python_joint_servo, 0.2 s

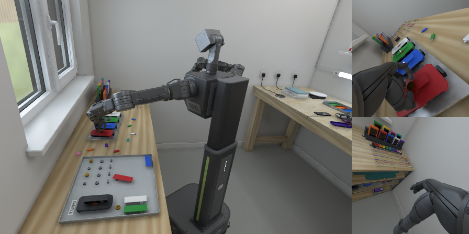R joints 102 72 -90 126 69 -75 56, 481 -266 1083, 0 -1 -100, 100 0 0, 81, tips 13 -11 103, 20 90 104, 5 89 105, -8 34 55, -18 33 50. L joints 68 79 -97 73 134 -37 -66, 477 501 844, 0 0 -100, -84 54 0, 11, tips 7 -23 90, 23 -56 92, 5 -37 63, -8 -35 56, -18 -34 51. Torso joints 738. Base. Camera -701 952 1525, 66 -62 -42, -65 -75 8
right.servo_j([1.772, 1.265, -1.575, 2.194, 1.201, -1.309, 0.973])
right.gripper.move(0.081)
right.move_thumb(0.013, -0.011, 0.103)
right.move_index(0.020, 0.090, 0.104)
right.move_middle(0.005, 0.089, 0.105)
right.move_ring(-0.008, 0.034, 0.055)
right.move_little(-0.018, 0.033, 0.050)
left.servo_j([1.182, 1.377, -1.699, 1.279, 2.334, -0.651, -1.155])
left.gripper.move(0.011)
left.move_thumb(0.007, -0.023, 0.090)
left.move_index(0.023, -0.056, 0.092)
left.move_middle(0.005, -0.037, 0.063)
left.move_ring(-0.008, -0.035, 0.056)
left.move_little(-0.018, -0.034, 0.051)
torso.move(0.738)
base.move(0.000, 0.000, 0.000)

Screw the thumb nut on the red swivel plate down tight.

right.gripper.move(0.080)
left.gripper.move(0.013)
left.move_thumb(0.017, -0.022, 0.090)
left.move_index(0.014, -0.057, 0.092)
left.move_middle(0.005, -0.038, 0.063)
left.move_little(-0.018, -0.034, 0.050)
